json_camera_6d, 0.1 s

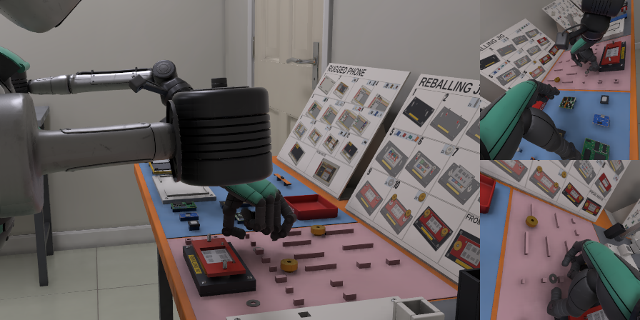R 29 130 907, 4 98 21, 96 2 -28, 25, tips 16 19 107, 16 74 108, 6 43 74, -10 40 66, -21 39 60. L -66 13 1100, 7 99 -8, -79 11 60, 96, tips 15 12 123, 21 -106 124, 4 -106 125, -13 -107 122, -28 -104 102. Base. Camera 335, 0 -98 -21
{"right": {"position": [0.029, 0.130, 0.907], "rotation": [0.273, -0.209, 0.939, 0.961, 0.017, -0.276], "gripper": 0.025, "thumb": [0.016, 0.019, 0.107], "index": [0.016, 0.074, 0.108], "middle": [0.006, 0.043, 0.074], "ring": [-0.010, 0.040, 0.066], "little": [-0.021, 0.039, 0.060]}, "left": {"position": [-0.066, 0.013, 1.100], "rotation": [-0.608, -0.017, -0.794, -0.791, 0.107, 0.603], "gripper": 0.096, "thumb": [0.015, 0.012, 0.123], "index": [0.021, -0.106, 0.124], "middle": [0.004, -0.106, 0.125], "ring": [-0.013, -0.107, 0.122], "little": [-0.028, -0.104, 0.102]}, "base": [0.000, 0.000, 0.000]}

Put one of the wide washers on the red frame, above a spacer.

{"right": {"position": [0.029, 0.131, 0.908], "rotation": [0.273, -0.209, 0.939, 0.961, 0.017, -0.276], "gripper": 0.014, "thumb": [0.017, 0.028, 0.107], "index": [0.017, 0.068, 0.108], "middle": [0.006, 0.043, 0.074], "ring": [-0.010, 0.040, 0.066], "little": [-0.022, 0.040, 0.059]}, "left": {"position": [-0.066, 0.013, 1.099], "rotation": [-0.608, -0.017, -0.794, -0.791, 0.107, 0.603], "gripper": 0.096, "thumb": [0.015, 0.012, 0.123], "index": [0.021, -0.106, 0.124], "middle": [0.004, -0.106, 0.125], "ring": [-0.013, -0.107, 0.122], "little": [-0.028, -0.104, 0.102]}, "base": [0.000, 0.000, 0.000]}
